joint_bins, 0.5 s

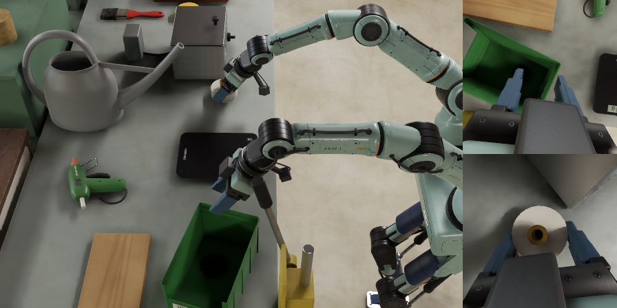R joints -6 41 -11 65 -37 41 44, 600 -287 21, 46 -25 -85, -48 -88 0, 79. L joints -5 31 -8 47 -12 62 -7, 584 285 204, 54 -1 -84, -1 -100 0, 52. Torso joints 296. Camera 499 1141 1262, 4 -68 -73, -100 -4 -2

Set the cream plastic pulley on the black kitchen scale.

111 106 126 145 124 140 132 187 128 128 128 128 128 128 128 142 128
